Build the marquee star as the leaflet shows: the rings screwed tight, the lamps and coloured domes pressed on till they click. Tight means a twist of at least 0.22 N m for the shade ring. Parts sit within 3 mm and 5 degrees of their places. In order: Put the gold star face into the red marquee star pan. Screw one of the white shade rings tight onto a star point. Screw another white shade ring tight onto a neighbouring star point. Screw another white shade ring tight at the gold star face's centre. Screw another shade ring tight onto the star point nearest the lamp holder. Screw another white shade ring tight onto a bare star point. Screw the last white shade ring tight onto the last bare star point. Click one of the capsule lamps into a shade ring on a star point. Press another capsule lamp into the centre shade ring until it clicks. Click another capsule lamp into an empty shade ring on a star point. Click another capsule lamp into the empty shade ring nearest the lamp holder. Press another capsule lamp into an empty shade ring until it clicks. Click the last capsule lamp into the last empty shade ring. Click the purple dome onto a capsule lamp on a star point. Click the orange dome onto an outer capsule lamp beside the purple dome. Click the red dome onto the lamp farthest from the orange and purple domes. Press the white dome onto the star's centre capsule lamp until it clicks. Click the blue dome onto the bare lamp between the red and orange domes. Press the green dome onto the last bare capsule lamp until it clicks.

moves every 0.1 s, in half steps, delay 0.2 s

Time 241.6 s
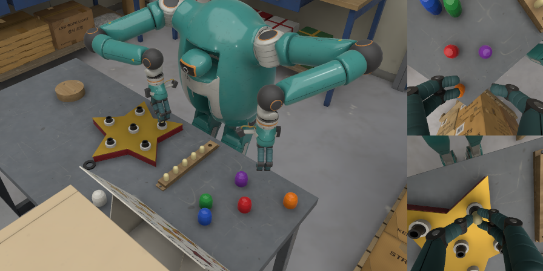C542 R462719524505599491557490419004t500490643i512512646m488510645e401669574 L545703449500600501503499600048t500533629i512468631m488468631e613630476

hold
R500510498511500506500t500519491i500484493m500485494
R500502498519500511500t500507497i500494498m500495498
R502500498513498510500t500499500i500501500m500501500
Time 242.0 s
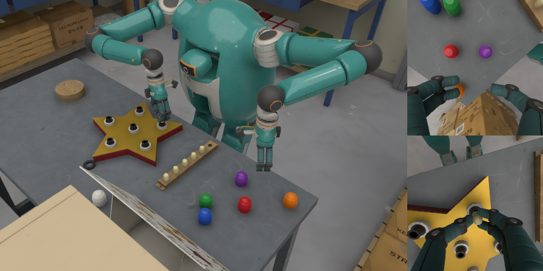C542 R462719524505600492557490419004t500490643i512512646m488510645e401669574 L545703449500600501503499600048t500533629i512468631m488468631e612630476

R500498500t500498500i500502500m500502500
R500480502t500498499i500503500m500503500
R502456498502502500500t500501499i500500499m500501500
R518438486t500496500i500504500m500505500
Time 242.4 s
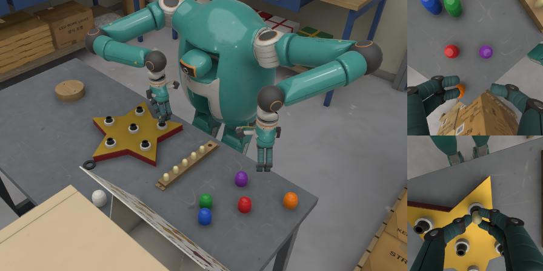C542 R462719523501600499558499419010t500487644i512514646m488512646e403667569 L545703448500600501503499600048t500533629i512468631m488468631e613630476

R538436469t500493501i500506500m500507500
R561460448t500492502i500507501m500507501
R582486430t500494502m500505501
R591500425t500496501m500503501
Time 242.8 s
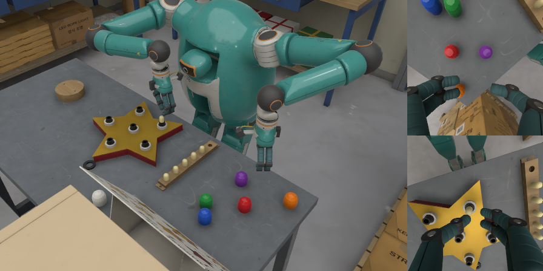C542 R467706519500600500557500418019t500482644i512518646m488518646e406660563 L545703448500600501503499600048t500533629i512468631m488468631e613630476

R591500425
R591500425
R586506427
R573536439
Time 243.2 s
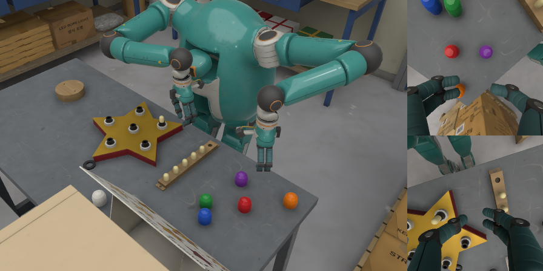C542 R486706503500600501557501418027t500477645i512521646m488521647e423658546 L545703448500600501503499600048t500533629i512468631m488468631e613630476

R554566455
R529570476
R509556491496500499500
R500530498
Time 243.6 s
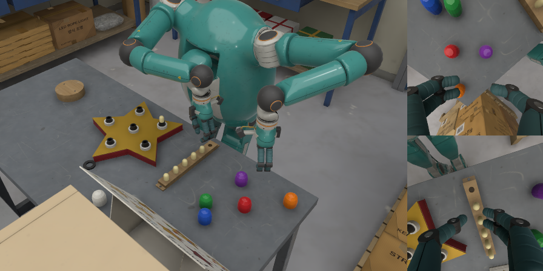C542 R501714491500600501557501418027t500477645i512521646m488521647e441660536 L545703448500600501503499600048t500533629i512468631m488468631e613630476

hold
R500502500500500500500
hold
hold
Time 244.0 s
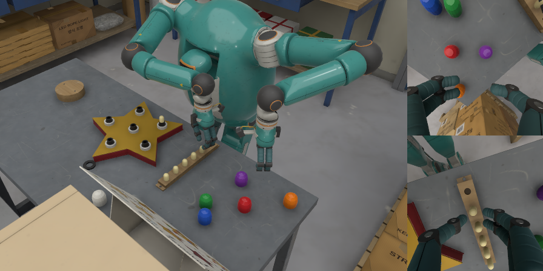C542 R501720490500600500557499418027t500477645i512521646m488521647e443664536 L545703448500600501503499600048t500533629i512468631m488468631e613630476

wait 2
R497516504
R495532509t500504500i500496500m500496500
R495538507t500505500i500495500m500495500e493514505
R497532504
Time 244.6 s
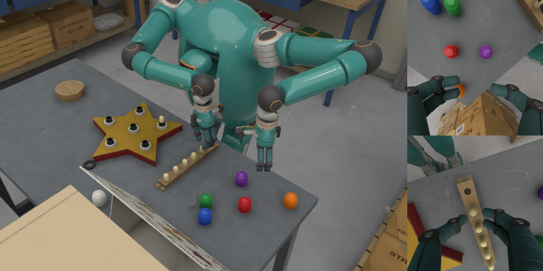C542 R501721491500600500557500418027t500477645i512521646m488521647e442665536 L545703448500600501503499600048t500533629i512468631m488468631e613630476

R500520500t500505500i500495500m500495500
R500508500t500505500i500495500m500495500
Ri500495500m500495500
Rt500505500i500495500m500495500
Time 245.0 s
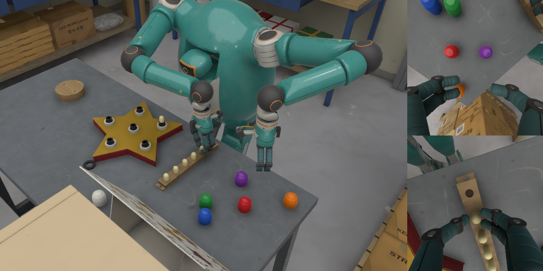C542 R500728492500600500557500418017t500482645i512517647m488517647e442668537 L545703448500600501503499600048t500533629i512468631m488468631e613630476

Rt500499500i500495500m500495500
Rt500505498i500496498m500496498
R500496500t500516493i500489495m500488495
R500480500t500527486i500482491m500482491
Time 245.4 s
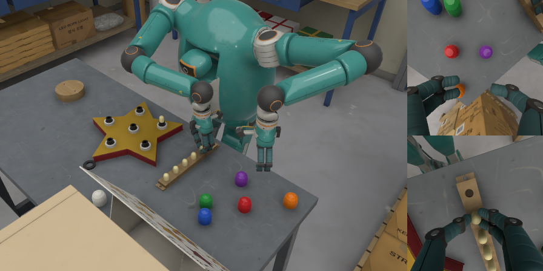C542 R500728492500600500557500418010t500485646i512512647m488513647e442668537 L545703448500600501503499600048t500533629i512468631m488468631e613630476

R498456502t500528483i500480490m500479489
R483432506t500527484i500479490m500478489
R466418512t500526485
R436426524t500525486
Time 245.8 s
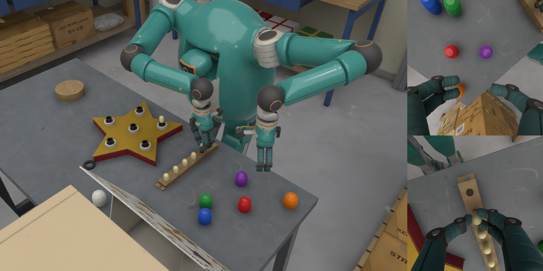C542 R500723492500600500557500418005t500489644i512511646m488511646e441665537 L545703448500600501503499600048t500533629i512468631m488468631e613630476

R413446535502500500500
R398466539
R392482540
R390494542
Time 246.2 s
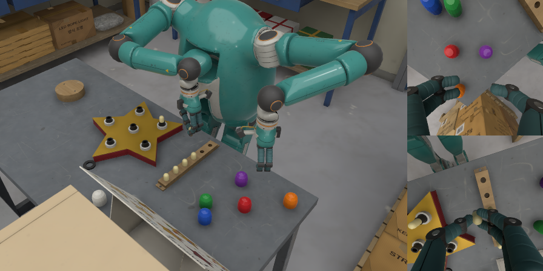C542 R488708497500600499557499418004t500489644i512511646m488511646e429658542 L545703448500600501503499600048t500533629i512468631m488468631e613630476

R390498542e422496574
R392502542e429494579
R391506544
R391514544
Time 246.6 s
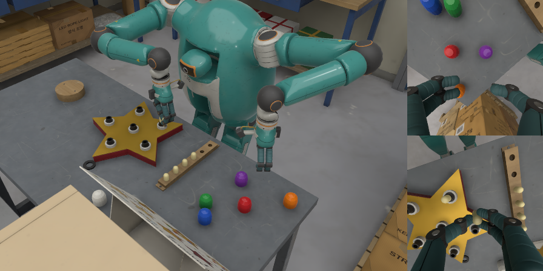C542 R464706506500600500557500418004t500489644i512511646m488511646e411658557 L545703448500600501503499600048t500533629i512468631m488468631e613630476

R398522541
R426530529
R457532517
R483522508
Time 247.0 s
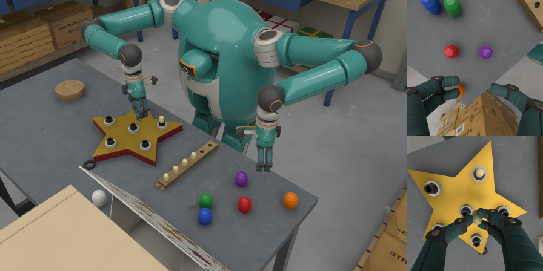C542 R441708515500600500557500418004t500489644i512511646m488511646e399659575 L545703448500600501503499600048t500533629i512468631m488468631e613630476

R496506501500500502500
hold
R502500500
hold
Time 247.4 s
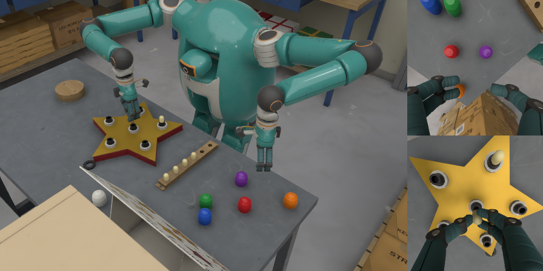C542 R436713517500600500557500418004t500489644i512511646m488511646e397661580 L545703448500600501503499600048t500533629i512468631m488468631e613630476

hold
hold
R502500502491500495500
R501504506483500492500t500524487i500478489m500478489
R499516506487500494500
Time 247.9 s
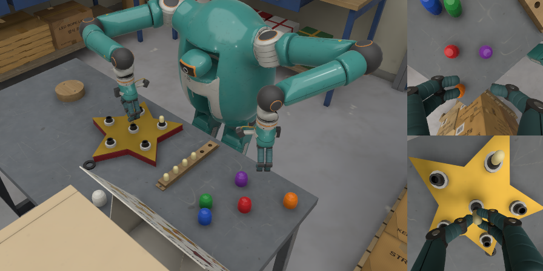C542 R436713518500600500558500418004t500489644i512511646m488511646e397661580 L545703448500600501503499600048t500533629i512468631m488468631e613630476

R500526502494500497500
R500530498
R500530498
R500528500
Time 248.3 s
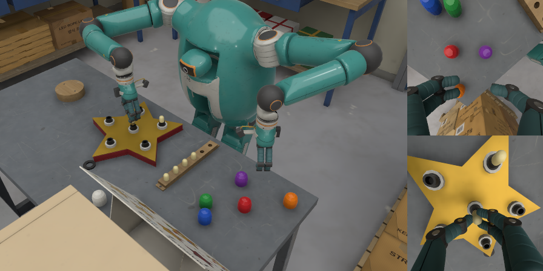C542 R436716518504600492557491419005t500489644i512511646m488511646e395664586 L545703448500600501503499600048t500533629i512468631m488468631e613630476

R500526502
R500526502t500525486i500479490m500479490
hold
hold
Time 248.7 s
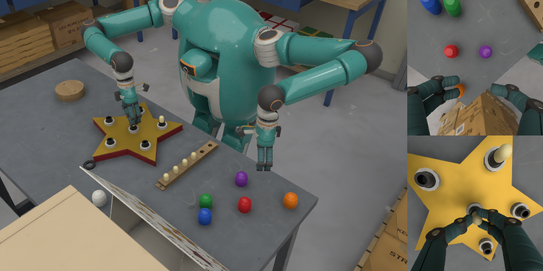C542 R436719518504599490557490419004t500489644i512510646m488511646e395666586 L545703449500600501503499600048t500533629i512468631m488468631e613630476

hold
hold
R502512500512500504500t500513494i500489496m500489496
R502502498519500507500t500499500i500499500m500499500
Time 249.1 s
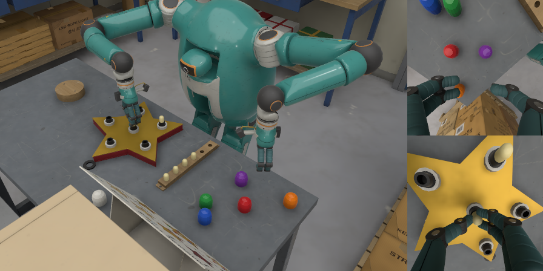C542 R436719518504599490557490419004t500489644i512510645m488511646e395666586 L545703449500600501503499600048t500533629i512468631m488468631e612630476

R502502500515500506500t500499500i500501500m500501500
R500500502t500498500i500503500m500503500
R500482502t500498499i500504500m500504500
R504460499502500500500t500501499i500501500m500501500
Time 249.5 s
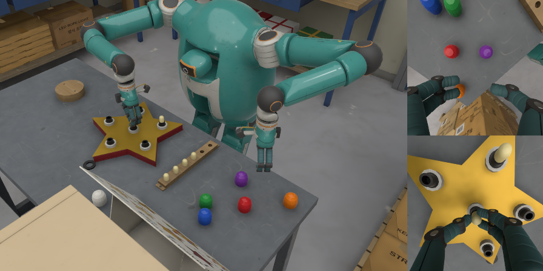C542 R436719518501600499558499418008t500486644i512511646m488512646e396665581 L545703448500600501503499600048t500533629i512468631m488468631e613630476

R526448483t500494500i500507500m500507500
R553454469500498500500t500493501i500507500
R577472454500496500500t500492501
R590488443500496500500t500495501
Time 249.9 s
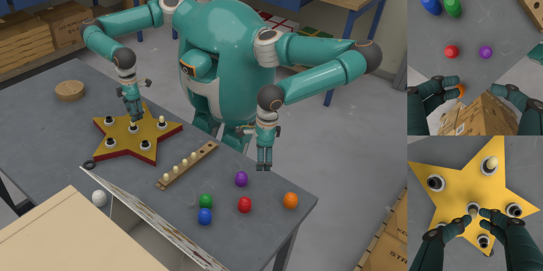C542 R440711516500600500558500418016t500484644i512516646m488517646e397661578 L545703448500600501503499600048t500533629i512468631m488468631e613630476

R597498438502496500500i500502501
R599500438500496500500e570490414
R599502440498496500500
R597502440498496500500
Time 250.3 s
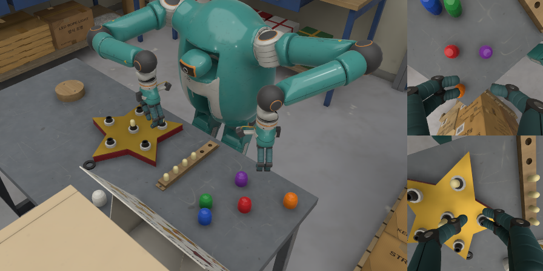C542 R459708503500600501560501420027t500478645i512521646m488521646e408660560 L545703448500600501503499600048t500533629i512468631m488468631e613630476

R597504440500496500500
R597508440500496500500
R588528447498496500500
R572548455498496500500
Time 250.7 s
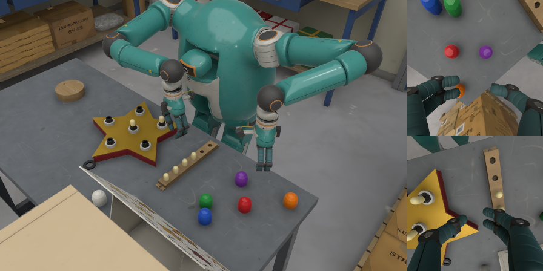C542 R480709490500600501562501422027t500477645i512522647m488522646e426658544 L545703448500600501503499600048t500533629i512468631m488468631e613630476

R544554473
R518548488
R504528497
R500510500
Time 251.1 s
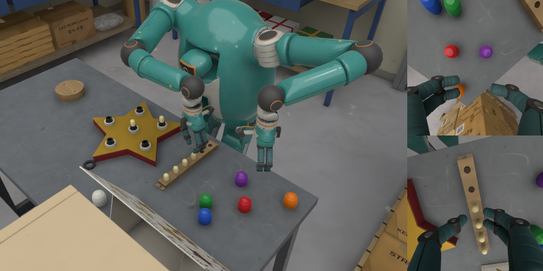C542 R493718482500600501564501423027t500477645i512522647m488522646e442662536 L545703448500600501503499600048t500533629i512468631m488468631e613630476

hold
hold
hold
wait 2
R497516504
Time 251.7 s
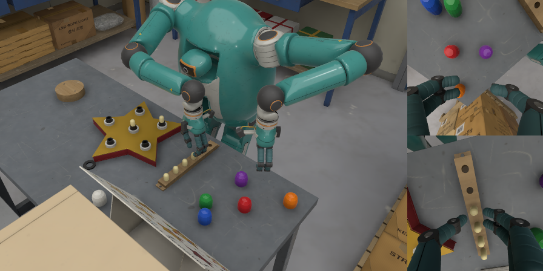C542 R493720482500600500564500423027t500477645i512522647m488522646e443664536 L545703448500600501503499600048t500533629i512468631m488468631e613630476

R497532508t500503500i500495499m500496500
R497536506t500504500
R500530502i500495500m500495500
R500520500t500504500i500496500m500495500
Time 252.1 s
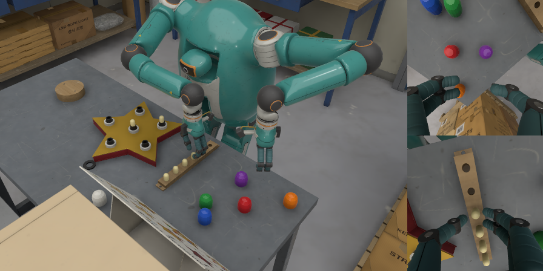C542 R493725483500600500564500423025t500479645i512520647m488520646e442666537 L545703448500600501503499600048t500533629i512468631m488468631e613630476

Rt500504500i500496500m500495500
Ri500495500m500495500
Rt500504500i500495500m500495500
Rt500504500i500496500m500495500
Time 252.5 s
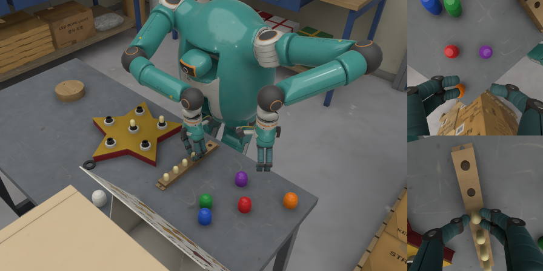C542 R493728483500600500564500423014t500483645i512515646m488515646e442668537 L545703448500600501503499600048t500533629i512468631m488468631e613630476

Rt500499500i500499500m500495500
R500496500t500505498i500495498m500496498
R500478500498500500500t500516492i500487494m500488494
R496458501t500521490i500484493m500486493e490470499
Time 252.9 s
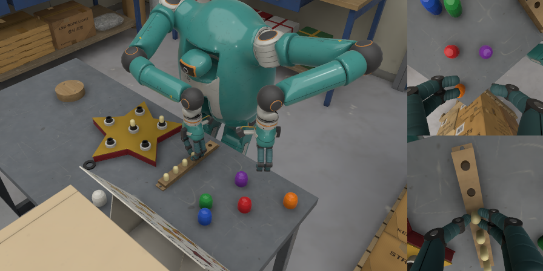C542 R493728483500600500564500423011t500484646i512513647m488511647e442668537 L545703448500600501503499600048t500533629i512468631m488468631e613630476

R471440506
R442434511
R413448515m500487494
R395468518
